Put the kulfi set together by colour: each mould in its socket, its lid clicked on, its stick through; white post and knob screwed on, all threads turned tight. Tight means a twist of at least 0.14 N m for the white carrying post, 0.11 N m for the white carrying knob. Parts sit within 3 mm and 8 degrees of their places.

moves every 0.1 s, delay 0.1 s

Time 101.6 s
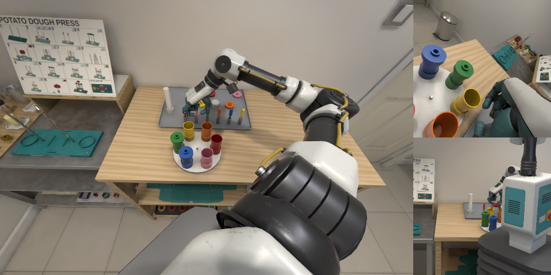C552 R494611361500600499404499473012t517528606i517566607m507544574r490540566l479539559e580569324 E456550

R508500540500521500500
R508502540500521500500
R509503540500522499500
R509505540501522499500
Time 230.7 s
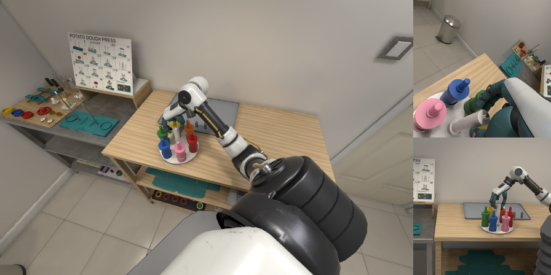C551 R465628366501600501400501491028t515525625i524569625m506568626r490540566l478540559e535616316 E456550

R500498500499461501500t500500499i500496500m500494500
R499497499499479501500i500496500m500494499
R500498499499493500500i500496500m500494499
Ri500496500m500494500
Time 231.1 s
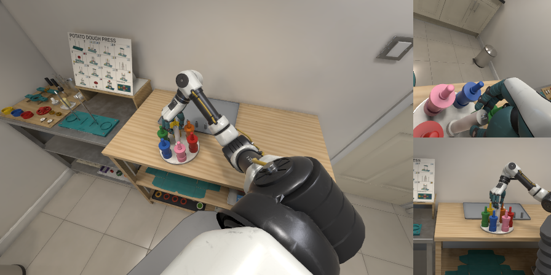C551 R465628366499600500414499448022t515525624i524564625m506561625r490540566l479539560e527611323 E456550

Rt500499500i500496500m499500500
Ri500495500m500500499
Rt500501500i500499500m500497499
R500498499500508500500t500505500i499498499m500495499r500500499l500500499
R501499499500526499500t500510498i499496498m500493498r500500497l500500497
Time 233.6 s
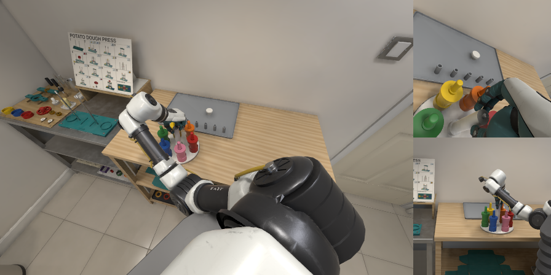C551 R466628367500600500565500576022t514526624i524563625m506563627r490540557l478541552e487620290 E456550

R500498498500446500500t500499500i500506500m500509498r500499504l501499505
R500498499500446500500m500504499r500500506l500499503
R500498499500447501500t501501500r500500505
R500498499500448501500m500498500l500500502
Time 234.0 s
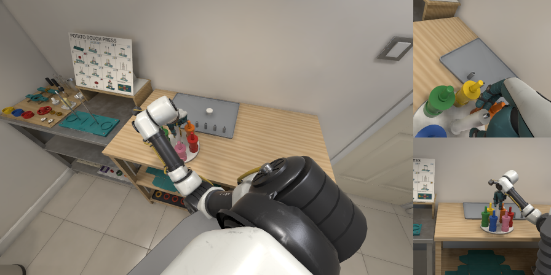C550 R465628367501600500499500600034t514522624i524570625m507573625r490540561l479540555e499627288 E456550

R500498498500449501500r500500502
R500498498500448500500r500500502
R500499498500449500500l500500502
R499498498499448501500
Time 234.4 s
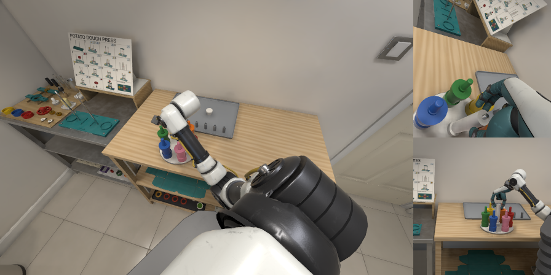C550 R465628367501600501435500576033t515523624i524571625m507571625r490540565l478540557e520627299 E456550

R500499498499448501500
R500498499499447501500
R500498500499447500500t500505500i500496500m500496501l501499501
R499498500499447500500i500495500
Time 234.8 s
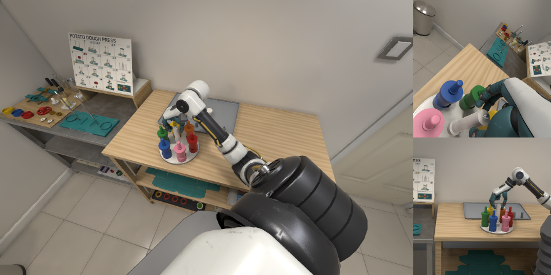C551 R465628366500600501401500515033t515523624i524571625m507571625r490540566l478540559e536618314 E456550

R499498500499449500500t500505500i500495500m500495500
R499498499499464501500t500502500i500495500m500494500
R500497499499481501500t499500500i500495500m500494500
Ri500495500m500495500
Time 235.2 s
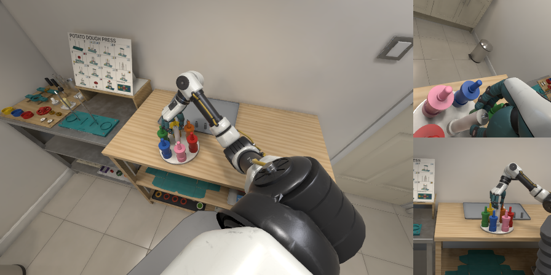C551 R465628366500600500412500453023t516526625i524565625m507565625r490540566l479539560e528611322 E456550

Ri500495500m500494500
Rt500503499i500499499m500499499
R500499499t501508498i499498499m500498498r500500499l500500499
Rt501513497i499496498m499496497r500500497l500500497
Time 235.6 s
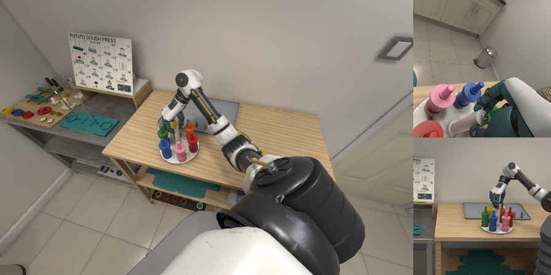C551 R465628366499600500415499448020t515526625i524561625m507561626r490540566l479539560e527611323 E456550

R500498499500509500500t501513497i499494499m499494498l501500497
R500498498500528499500i499494498r500500497
R500498498500545499500r500500497l501501497
R500498498501552500500r500500497
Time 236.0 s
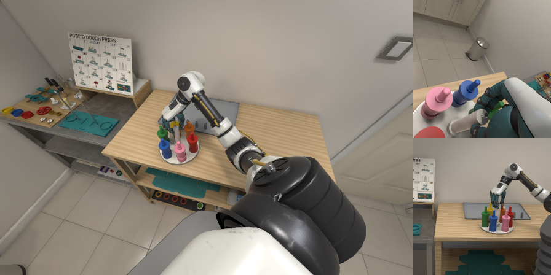C551 R465628366500600499405500469018t515528624i524561625m506560625r490540563l479539556e530612322 E456550

R500498498501553500500r500500497l500500498
R499498498501553500500r500500497l500500498
R499498498500553500500
R499498498500552500500
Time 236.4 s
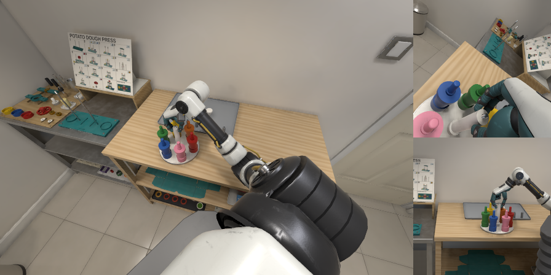C551 R465628367500600500408500539018t514528624i524561625m506560625r491540559l479540553e535620311 E456550

R499498498500552500500t503512497r499501498l500501499
R499498498501551499500
R499498498500551499500
R499498498500552499500t504512497r500502499l500501499
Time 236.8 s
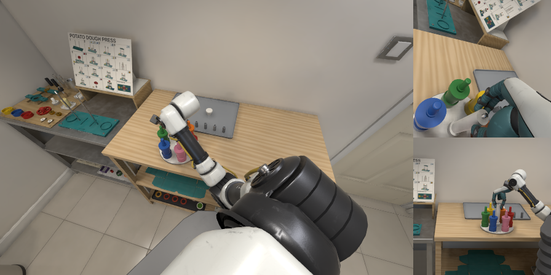C551 R465628367499600500454499589018t514528624i524561625m506561625r490540557l479541552e516628296 E456550

R499498498500553499500
R498498497500554498500
R498498497500554499500
R498498498500554499500
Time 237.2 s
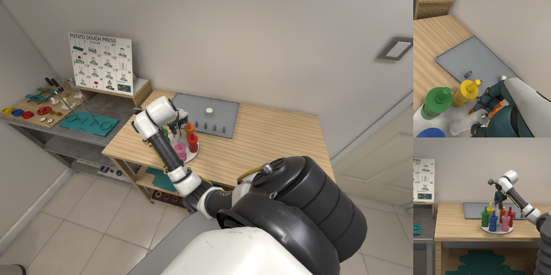C550 R466628367500600500524500597018t514528624i524561625m506561626r490542556l478541551e496626287 E456550

R498498498500548499500t502507498i499496499m500496498
R497498498499532499500t500502500i500499500m500499500
R498498498499509500500t500498500i500502500m500501500
R498499498499480500500t501496500i500503500m500503500
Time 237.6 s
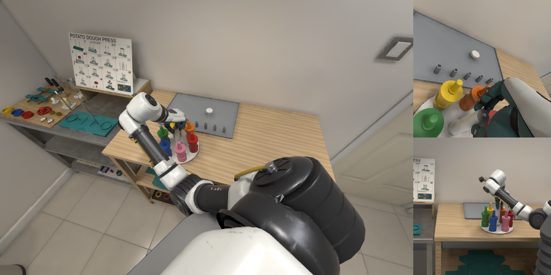C550 R466628367500600501571499571019t514528624i524562625m506562626r490542556l478541551e486620291 E456550

R499499498500459500500t501493500i500507500m500508500r500500501l500500501
R499499498500448500500t501496500i500507500m500509499r500500503l500500503
R500498498500446500500t500499500r500499503l500499503
R500498499500447500500m501502500r500498507l501498505
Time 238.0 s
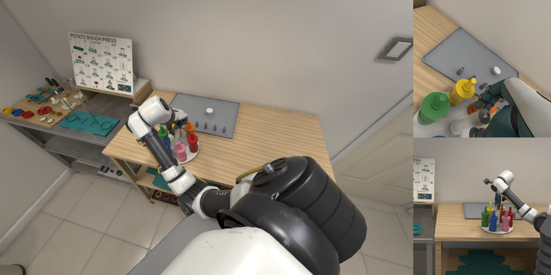C550 R465628367500600500525500597032t515522624i524569625m506571625r490542558l478541553e492624287 E456550

R500498499500447500500m501499500r500499505l501498504
R500498499500448500500r500500504l500500503
R500498498500448501500m500499500r500500502l500500502
R500499498500449501500r500500502l500500502
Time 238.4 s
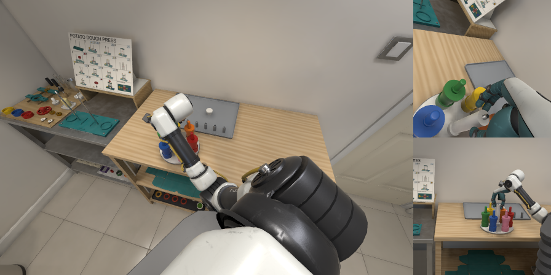C550 R465628367501600500464500593032t515523624i524571625m507571625r490541564l479539557e508628292 E456550

R500499498500449500500
R499498498499449500500
R500498498499448500500
R500498499498448501500
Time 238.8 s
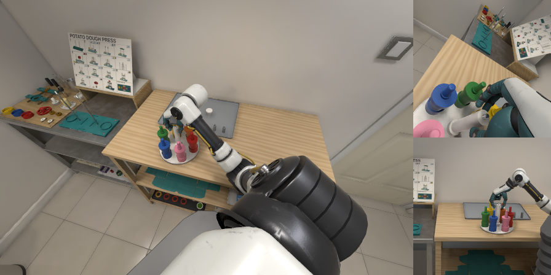C551 R465628366501600501408500540032t515523624i524571625m506571625r490540566l478539559e530623307 E456550

R500499500499447501500t500505500i500495500m500495500
R500498500499447501500
R500498500499449500500i500495500m500495500
R499497499499465500500t500499500i500495500m500495500
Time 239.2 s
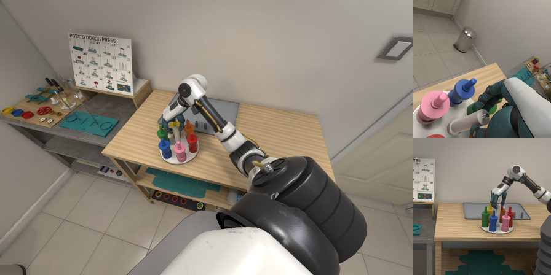C551 R465628366500600501402500478025t515526624i524567625m506567625r490541566l478539559e533614319 E456550

R499498499499482500500i500495500m500495500
Ri500495500m500495500
Ri500495500m500495500
Ri500499500m500494500
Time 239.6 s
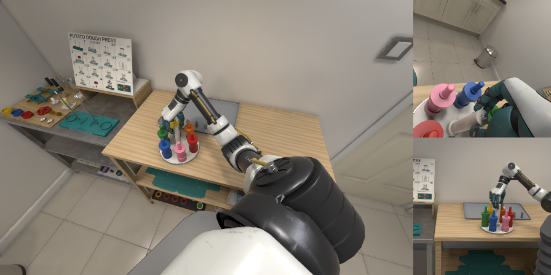C551 R465628366500600500415499448021t515525624i524561626m506561626r490541566l478539559e526611323 E456550

Rt500505499i499498499m500498499
Rt501509498i499496498m500497497r500500498l501500498
R501498499500511500500t501513497i499494498m499495497r500500497
R501498499500530500500t500508499i499495499m500496498l501500497
R501498498501546500500r500500497
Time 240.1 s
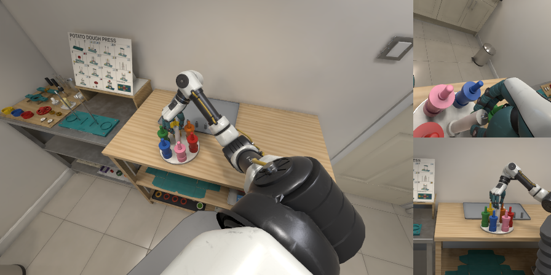C551 R465628366500600500410500456018t515527624i524561625m506560625r490540564l479539558e528611322 E456550

R500498498501552500500i499494498r500500497l500500498
R500499498500553500500t502508498i499494498m499494498r500500497l500500498
R499499498500553500500t503509498m499493497r500500497l500500498
R499498498500553500500t504510497l500501498
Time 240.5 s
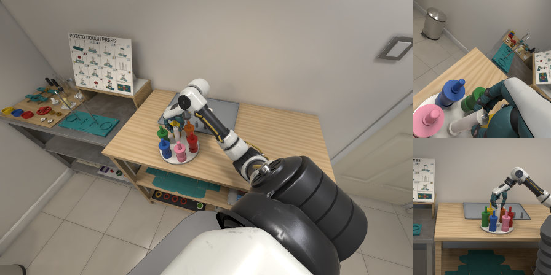C551 R465628367500600500401500514018t513527624i524560625m507561626r490540561l479540555e536618314 E456550

R499498498500553500500i498494498r500501497l500501498
R499498498500552500500l500501498
R499498497500551499500
R499498497500551499500r499501499l500501499
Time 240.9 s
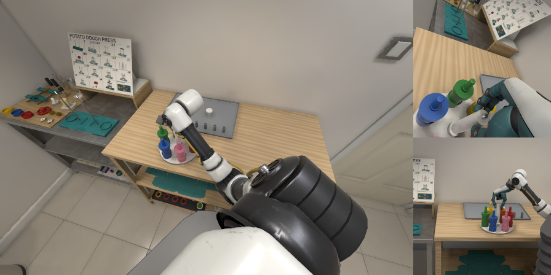C551 R465628367499600500441499581018t514527624i523560625m506560625r490541557l478541552e521627300 E456550

R499498497500552499500
R499498497500553499500
R498498497500554498500t504510498r500501499
R498498497500554499500
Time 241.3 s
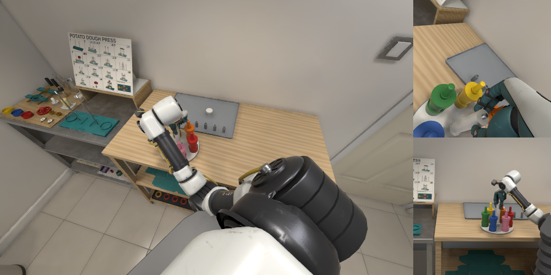C551 R466628367499600500507500600018t514527624i523561625m506560625r490542557l478542551e500627288 E456550

R498498497500554499500
R498498497500547499500t502506499i500496499m500496499
R497498497500530499500t500501500i500499500m500499500
R497498497499506500500t500498500i500502500m500502500
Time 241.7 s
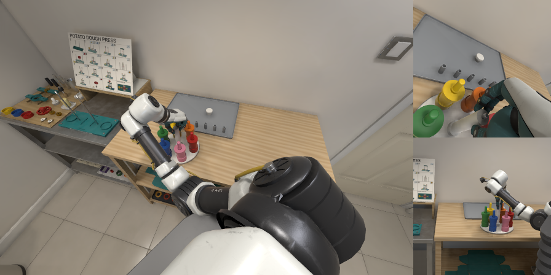C551 R466628367500600501567499574018t514527624i524561626m506561626r490542556l478542551e488621290 E456550

R497499498499478500500t501496500i499504500m500503500
R498499498499457500500t501493500i500509499m500508499r500499502l500499501
R499499498500448500500t501497500m500509499l500500503
R500498498500447500500i500505500r500498506l500499504
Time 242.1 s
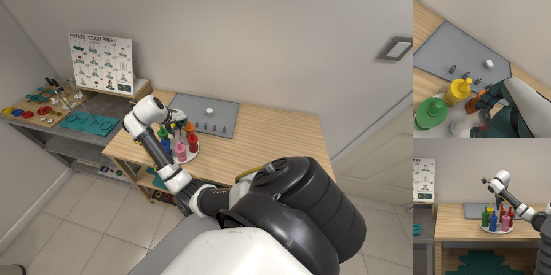C550 R465628367500600500540500592030t514522624i524568625m506567625r490542557l478541552e490623288 E456550

R501498498500447500500m500502500r500499504
R500498499500447500500m500499500l501497504
R500498499500448501500t500501500r500500502l501498503
R499498499500448501500r500500502l501499503
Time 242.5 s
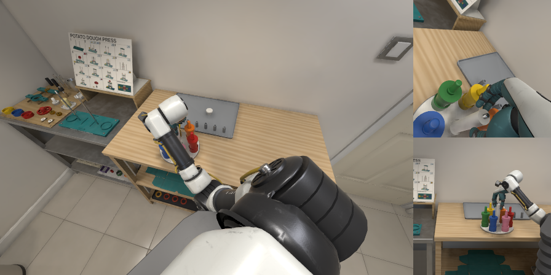C550 R465628367501600500470500595033t515523624i523571626m506571625r490540562l478539557e504628290 E456550

R500498498500449501500r500500502
R500499498500449500500r500500502
R500498498499448500500r500500502l500500501
R499499498499447500500r500500502
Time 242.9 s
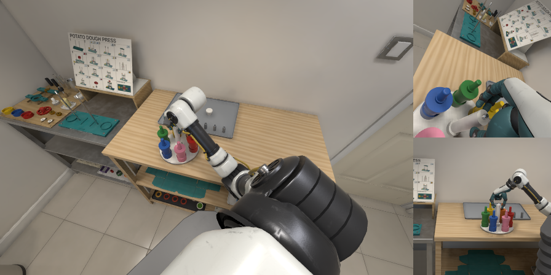C551 R465628367501600501421500561032t515523624i523571626m506571625r490540564l479539559e526626303 E456550

R500498499498447501500
R500498499498447501500t500504500i500495500m500495500
R500498500499447501500
R499498499499451501500i500494500m500495500
